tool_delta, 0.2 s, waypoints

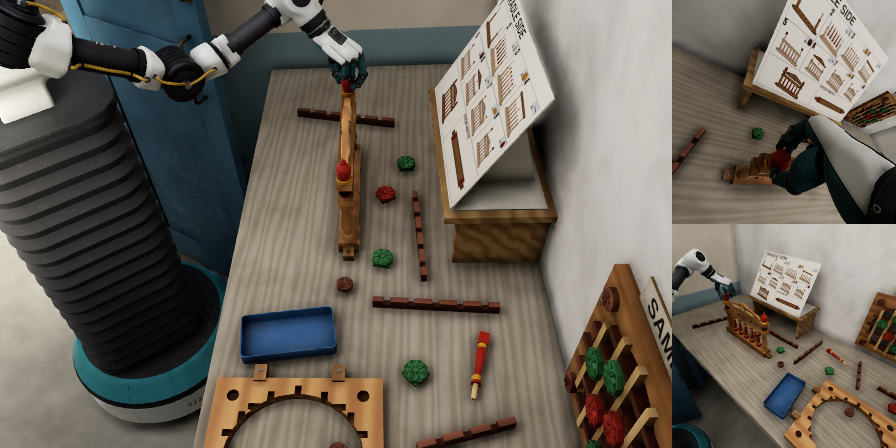R -21 783 1194, 0 100 0, 91 0 -42, 26, tips 16 25 124, 24 66 126, 6 66 125, -10 40 64, -21 39 58. Base. Camera 1024, -5 73 68, 100 6 0

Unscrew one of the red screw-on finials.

R499500501500500444486t498508498i499495499m500497499r500500497l501500498 B500500500
